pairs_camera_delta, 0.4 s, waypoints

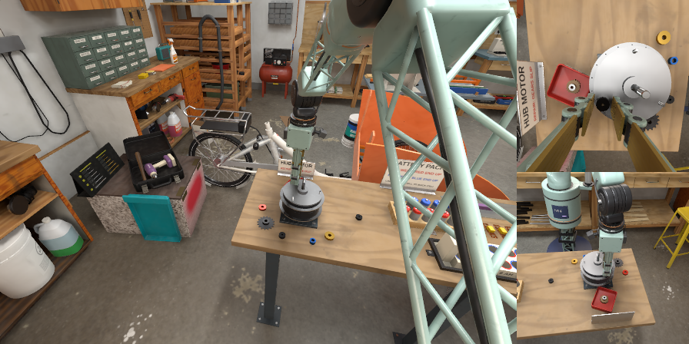R 153 17 948, 0 80 61, -33 57 -75, 35. Base. Camera 732, 0 -80 -60

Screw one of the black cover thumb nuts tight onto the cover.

position x=+0 y=+0 z=+0 rotation rx=+0.0 ry=-30.1 rz=-22.8 | base forward=+0 left=+0 turn_left=+0.0
